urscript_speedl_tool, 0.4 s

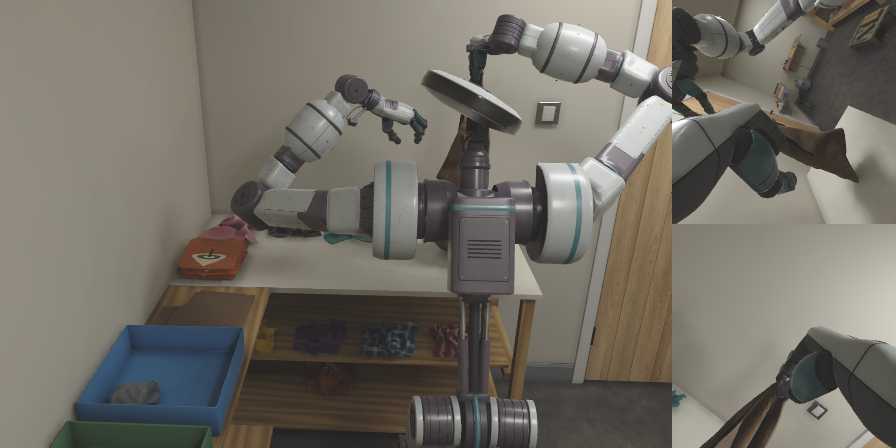R 434 355 1952, 1 88 48, -9 -48 87, 0, tips 21 49 154, 29 68 155, 5 63 154. L 221 545 1895, 32 81 49, -94 21 27, 41, tips 21 -27 153, 30 -89 154, 6 -88 154. Base. Camera 1815, 0 41 91, 100 0 0

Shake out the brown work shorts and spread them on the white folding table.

speedl(in_tool([-0.012, -0.001, -0.015, -0.01, -0.08, 0.04]), a=5) # right
rq_move(255) # right
set_thumb([0.000, 0.000, 0.000]) # right
set_index([0.000, 0.000, 0.000]) # right
set_middle([0.000, 0.000, 0.000]) # right
speedl(in_tool([0.025, 0.027, 0.044, -0.07, 0.44, -0.49]), a=5) # left
rq_move(168) # left
set_thumb([0.000, 0.000, 0.000]) # left
set_index([0.000, 0.000, 0.000]) # left
set_middle([0.000, 0.000, 0.000]) # left
set_base([0.000, 0.000, 0.000])
